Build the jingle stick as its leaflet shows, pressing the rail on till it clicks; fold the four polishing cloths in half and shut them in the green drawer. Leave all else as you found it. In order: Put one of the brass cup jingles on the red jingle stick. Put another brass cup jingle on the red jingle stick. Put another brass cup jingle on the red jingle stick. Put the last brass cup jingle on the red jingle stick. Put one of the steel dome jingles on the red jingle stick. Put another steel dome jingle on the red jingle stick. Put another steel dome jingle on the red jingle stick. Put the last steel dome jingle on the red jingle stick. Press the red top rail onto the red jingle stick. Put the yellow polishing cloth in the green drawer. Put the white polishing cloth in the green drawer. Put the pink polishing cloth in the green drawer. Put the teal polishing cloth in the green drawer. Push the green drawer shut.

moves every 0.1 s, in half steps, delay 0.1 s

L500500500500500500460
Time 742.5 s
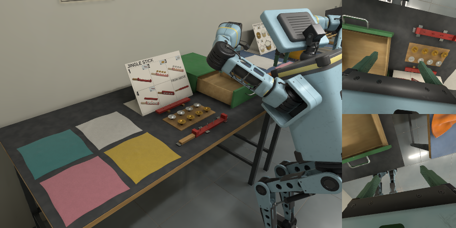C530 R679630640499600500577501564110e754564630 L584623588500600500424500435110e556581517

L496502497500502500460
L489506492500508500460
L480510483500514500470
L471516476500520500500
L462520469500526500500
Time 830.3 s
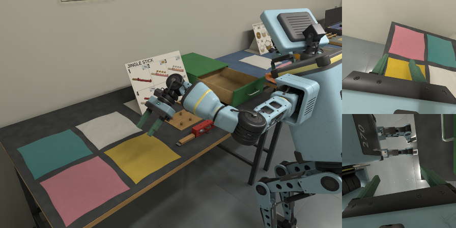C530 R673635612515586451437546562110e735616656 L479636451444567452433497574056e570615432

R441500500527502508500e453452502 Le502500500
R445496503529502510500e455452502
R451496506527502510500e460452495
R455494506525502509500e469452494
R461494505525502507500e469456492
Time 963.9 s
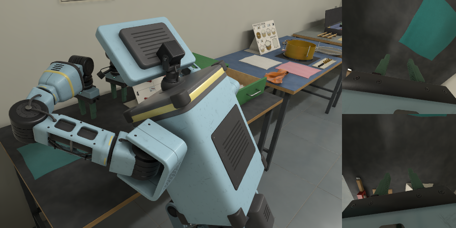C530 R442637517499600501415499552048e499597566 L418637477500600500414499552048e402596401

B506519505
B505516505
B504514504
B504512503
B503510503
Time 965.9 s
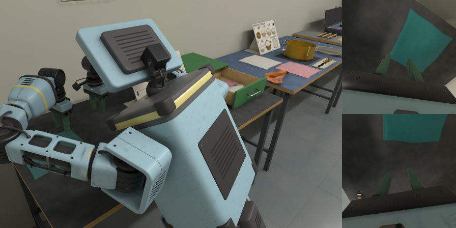C530 R420647504500600501418499558045e479602552 L394647465500600500418500557045e393603389

R449546485500512500500 L436546498500512500500
R449548485500512502500 L436548498500512500500e496518499
R449548485500512502500e468520468 L436548498500512502500
R448546485500512500500e468516464 L436544498500512502500
R448544485500512502500e465518459 L434544499500512500500
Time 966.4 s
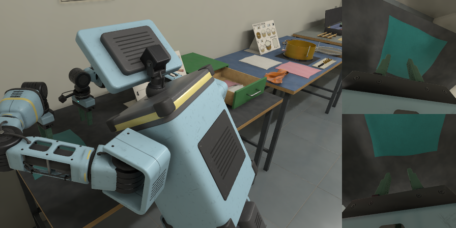C530 R406659500499600501425499567045e470608543 L376660464500600500425500567045e392609389

R451552486500512500500e467528459 L434550497500512500500
R451550488500512502500e473526462 L436548498502512502500
R459558489500508500500 L444558497500508500500
R469558492500504500500 L454560498500504500500
R482556496 L474558501
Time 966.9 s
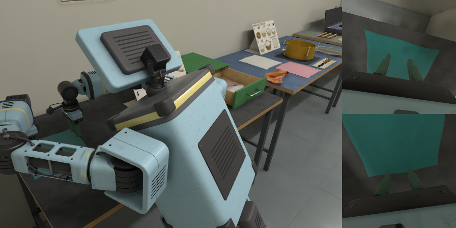C530 R394673497500600501431499573045e463615534 L361673464501600499431501573045e392615393

R494548497 L490550501
R500532498 L498536500
R500520500 L500524500
R500512500
L500504500
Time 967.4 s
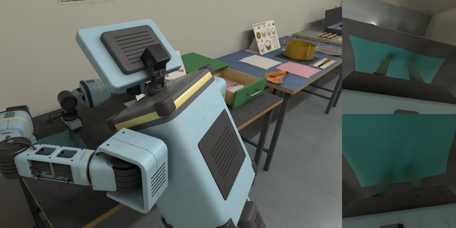C530 R393683496499600501431499573045e462621532 L358684464501600500432501573045e392622395

hold
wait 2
R500502500 L500502500
R500504500 L500506500
R500506500 L500508500
R500506500 L502506500
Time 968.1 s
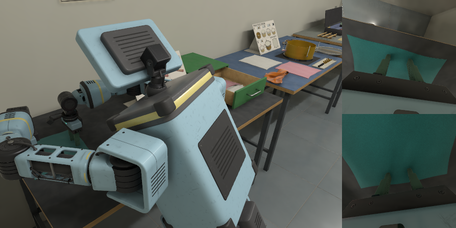C530 R393684496499600501431499573045e462622532 L358685464500600500432501573045e392622395

R500508500 L500506500
L500508500
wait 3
R500508500500502500495 L500508500500500500495
hold
R500508502500500500500
